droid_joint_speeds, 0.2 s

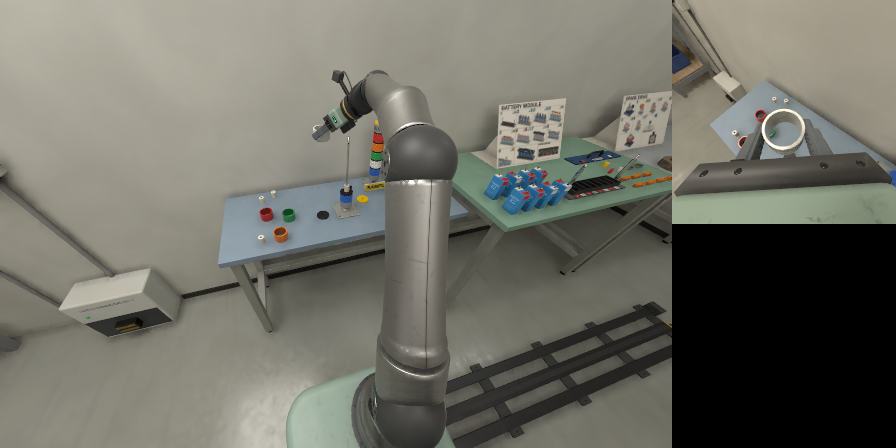R joints 16 30 3 64 46 64 109, 728 -25 1108, 54 54 -64, 70 -71 -1, 52. Torso joints 380. Base. Camera 11 128 1395, 70 -20 -69, -27 -96 0

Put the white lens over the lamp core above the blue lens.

[0.19, 0.16, -0.14, -0.45, -0.03, 0.20, 0.24, 0.62, 0.000, 0.000, 0.000, 0.00]
